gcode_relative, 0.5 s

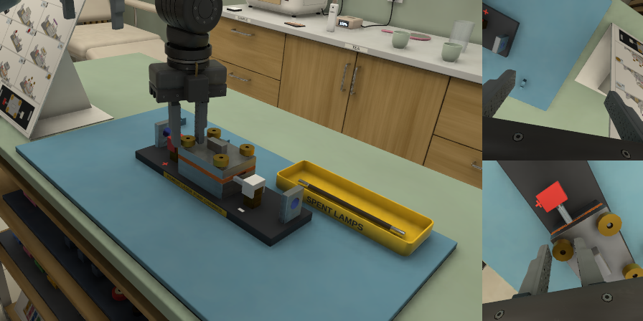R 573 -182 950, 0 0 -100, 82 -57 0, 29. L 626 70 1098, 0 0 -100, 0 100 0, 110. Camera 50 -554 1258, 78 40 -48, 49 -87 7

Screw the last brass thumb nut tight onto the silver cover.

T1 G91 G1 X-0.5 Y0.1 Z-0.2 A0.2 B-0.1 C63.8 S29.4
